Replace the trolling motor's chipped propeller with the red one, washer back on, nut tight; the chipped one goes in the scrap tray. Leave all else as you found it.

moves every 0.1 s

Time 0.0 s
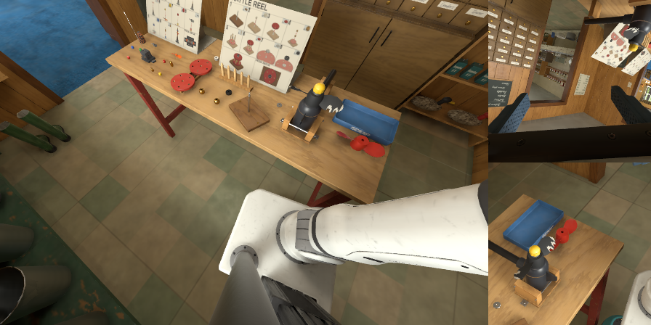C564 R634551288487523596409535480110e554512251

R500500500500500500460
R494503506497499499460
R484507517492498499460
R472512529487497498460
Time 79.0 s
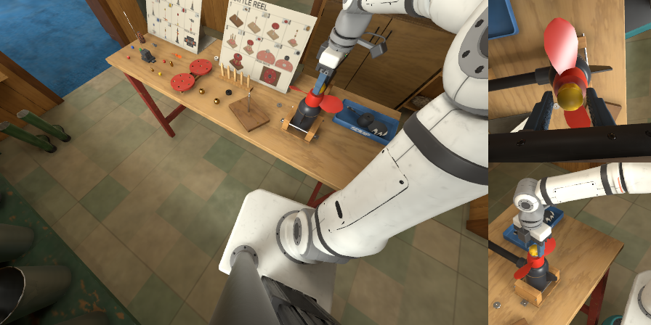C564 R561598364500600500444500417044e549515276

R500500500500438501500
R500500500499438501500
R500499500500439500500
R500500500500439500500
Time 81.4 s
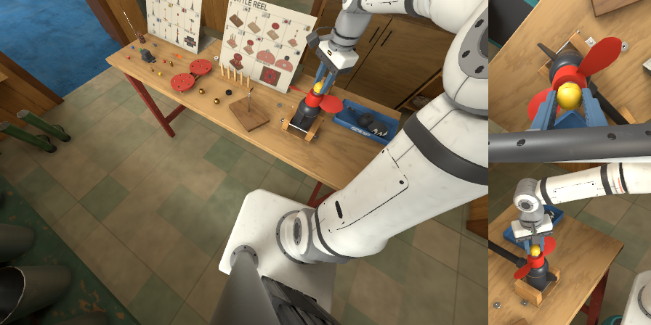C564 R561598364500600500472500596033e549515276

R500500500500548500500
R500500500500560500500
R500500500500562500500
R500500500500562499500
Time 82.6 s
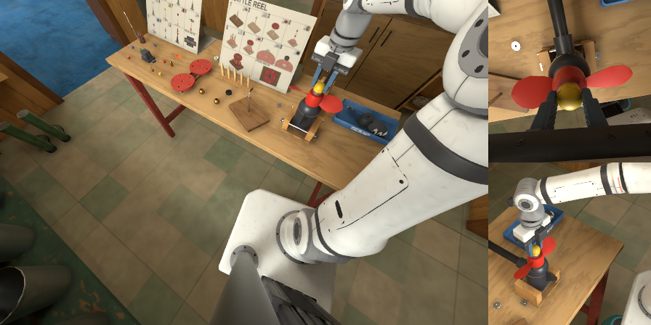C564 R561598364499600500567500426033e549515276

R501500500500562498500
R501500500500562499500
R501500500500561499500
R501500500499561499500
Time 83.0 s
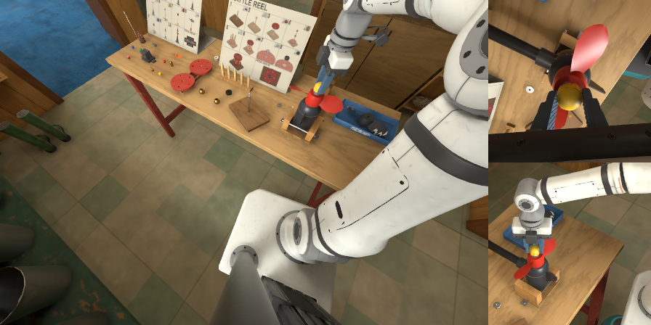C564 R561598364499600501484500401033e549515276

R501500500499562499500
R501500500499562499500
R501500500499562499500
R500500500499562499500
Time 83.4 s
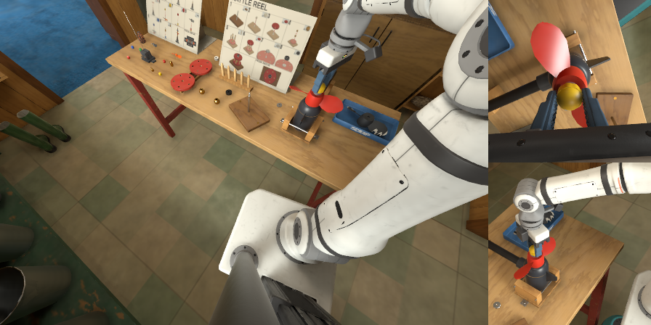C564 R561598364500600500413500451033e549515276

R500500500500558499500
R500500500500537500500
R500500500500514500500
hold
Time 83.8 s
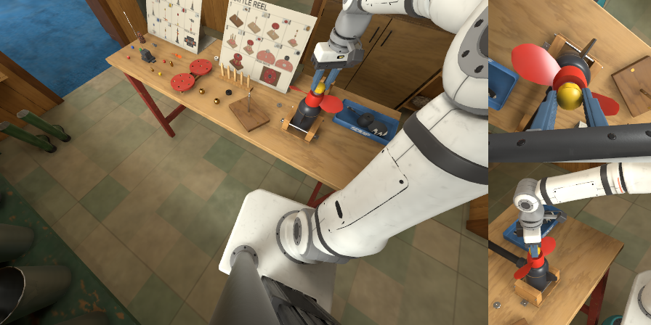C564 R561598364500600500400500493033e549515276

hold
R500500500500500500512
hold
hold
hold
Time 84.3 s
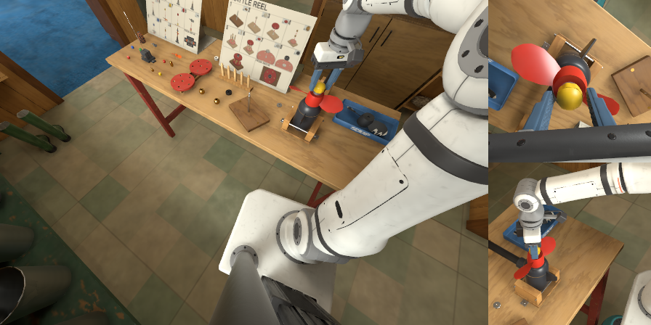C564 R561598364500600500400500493045e549515276

R500500500500496500500
R500500500500475500500
R500500500500452500500
R500500500500441500500
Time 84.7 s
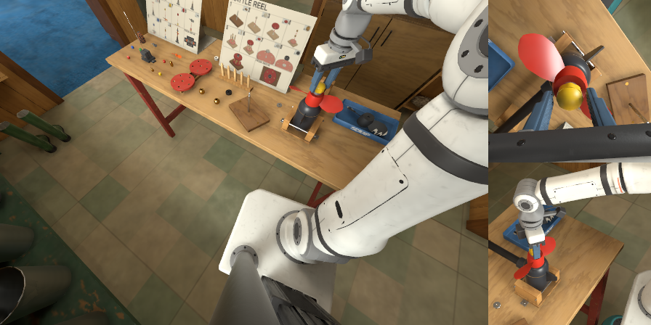C564 R561598365500600500409500459045e549515276

R500500500500439501500
R500499500500438501500
R500499500500438500500
R500500499500438500500
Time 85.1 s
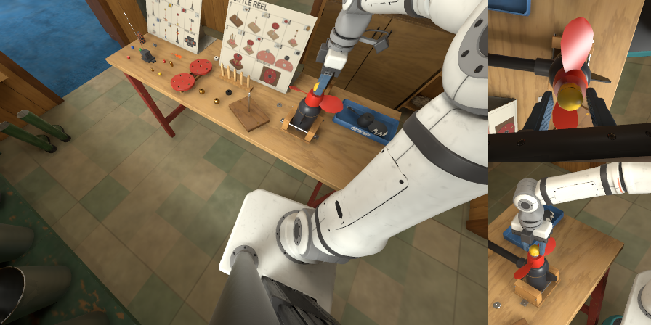C564 R561598365500600500464500407045e549515276

R500500499500438501500
R500500500500438501500
R500500500500439500500
R500500500500439500500
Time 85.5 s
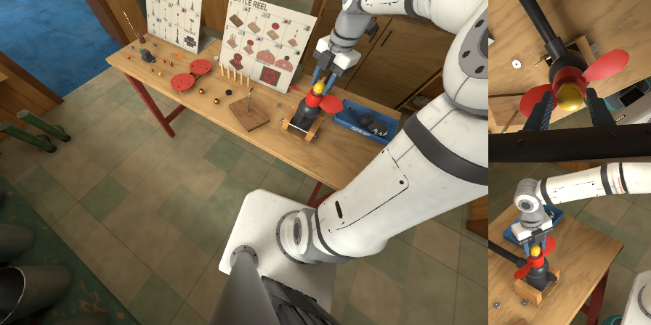C564 R561598364500600500560500420045e549515276

R500500500500438500500
R500500500500438500500
R500500500499438500500
R500499500499438500500
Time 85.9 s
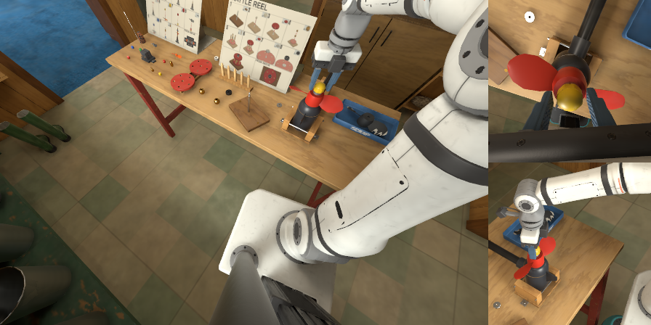C564 R561598364500600500600500497045e549515276

R500499500500438501500
R500500500500438501500
R500500500500439500500
R500500500500439500500
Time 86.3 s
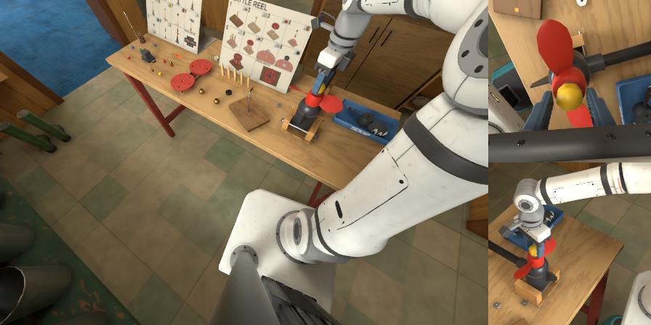C564 R561598365500600500572500569045e549515276

R500500499500438501500
R500500499500438501500
R500500500500442500460
R500499500500463500460
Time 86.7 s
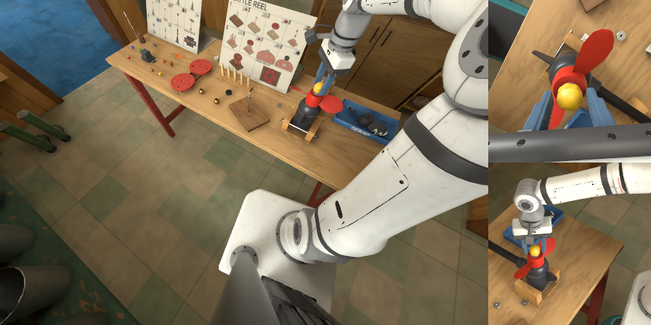C564 R561598364500600500492500600045e549515276

R500499500500486500460
R500500500500498500461
hold
hold
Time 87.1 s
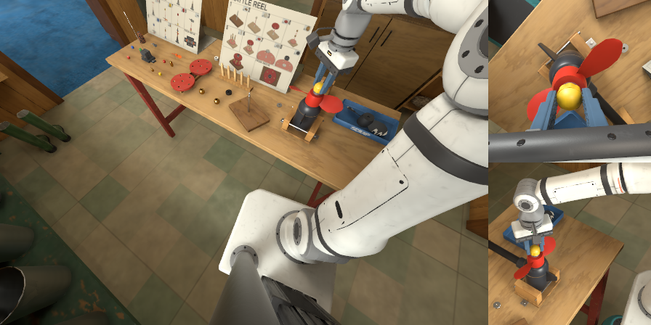C564 R561598364500600500470500595032e549515276

R500500500500505500500
R500500500500525500500
R500500500500548500500
R500500500500559499500
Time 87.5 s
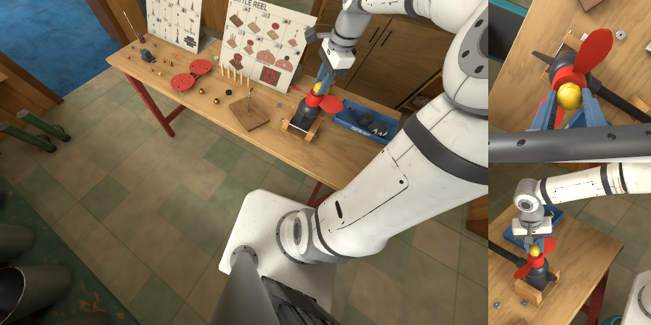C564 R561598364500600500505500600032e549515276

R500500500500561499500
R500500500500562499500
R500500500500562499500
R500500500500562499500
